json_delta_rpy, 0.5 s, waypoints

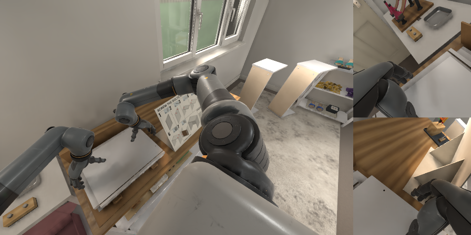R 506 -259 886, 3 26 -97, -10 -96 -26, 96, tips 17 -13 122, 29 106 123, 6 107 125, -18 107 121. L 540 15 883, -3 -25 -97, -13 -96 25, 96, tips 17 13 122, 29 -106 123, 6 -107 125, -18 -107 121. Base. Head -53 46. Camera 99 -35 1465, 42 -56 -71, -80 -60 1

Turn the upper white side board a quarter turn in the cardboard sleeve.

{"right": {"position": {"x": 0.1, "y": -0.9, "z": -1.6}, "rotation": {"roll": 0.0, "pitch": -0.1, "yaw": 0.0}, "thumb": {"thumb_x": 0.0, "thumb_y": 0.1, "thumb_z": 0.0}, "index": {"index_x": 0.0, "index_y": -0.1, "index_z": 0.0}, "middle": {"middle_x": 0.0, "middle_y": -0.1, "middle_z": 0.0}, "ring": {"ring_x": 0.0, "ring_y": -0.1, "ring_z": 0.0}}, "left": {"position": {"x": 1.5, "y": -1.6, "z": -0.4}, "rotation": {"roll": 0.0, "pitch": -0.1, "yaw": 0.0}, "index": {"index_x": 0.0, "index_y": 0.1, "index_z": 0.0}, "middle": {"middle_x": 0.0, "middle_y": 0.1, "middle_z": 0.0}}, "head": {"pan": 0.1, "tilt": 0.0}}
